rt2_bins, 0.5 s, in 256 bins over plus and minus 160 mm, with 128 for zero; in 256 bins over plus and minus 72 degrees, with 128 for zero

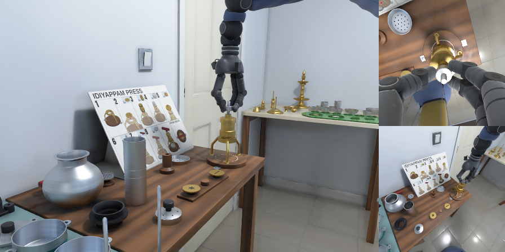R 657 -338 211, 0 0 -100, -34 -94 0, 17, tips 0 -20 176, 15 19 178, -15 20 178. Base. Camera 183 575 355, 56 -80 -21, -82 -58 1

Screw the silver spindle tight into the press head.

0 129 126 126 127 128 36 252 128 130 128 128 127 128 128 127 128 128 128 128
